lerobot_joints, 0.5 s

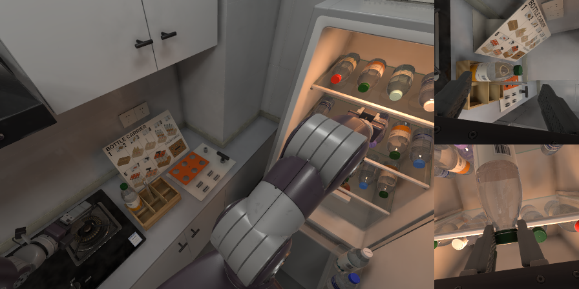R joints 86 -16 58 85 -12 -29 10, 127 -731 1380, 18 -97 -16, 98 18 0, 31. L joints 21 39 40 86 -76 -60 -99, 539 167 1080, 61 -67 -43, -6 -58 82, 94. Torso joints 886. Base. Head -36 46. Camera 7 -50 1763, 56 -41 -72, -59 -81 0
{"right_j1.pos": 85.6, "right_j2.pos": -15.8, "right_j3.pos": 58.4, "right_j4.pos": 85.0, "right_j5.pos": -12.5, "right_j6.pos": -29.1, "right_j7.pos": 10.2, "right_grip.pos": 33, "left_j1.pos": 20.6, "left_j2.pos": 38.9, "left_j3.pos": 40.1, "left_j4.pos": 85.8, "left_j5.pos": -76.1, "left_j6.pos": -59.9, "left_j7.pos": -99.0, "left_grip.pos": 100, "t1.pos": 885.7, "forward.pos": 0.0, "left.pos": 0.0, "turn_left.pos": 0.0, "pan.pos": -36.1, "tilt.pos": 46.0}

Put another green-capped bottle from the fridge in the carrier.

{"right_j1.pos": 84.2, "right_j2.pos": -19.0, "right_j3.pos": 38.7, "right_j4.pos": 106.9, "right_j5.pos": -2.0, "right_j6.pos": -26.2, "right_j7.pos": 1.9, "right_grip.pos": 23, "left_j1.pos": 20.7, "left_j2.pos": 39.0, "left_j3.pos": 40.1, "left_j4.pos": 85.7, "left_j5.pos": -76.2, "left_j6.pos": -59.9, "left_j7.pos": -99.0, "left_grip.pos": 100, "t1.pos": 885.8, "forward.pos": 0.0, "left.pos": -0.1, "turn_left.pos": 0.0, "pan.pos": -35.9, "tilt.pos": 46.0}
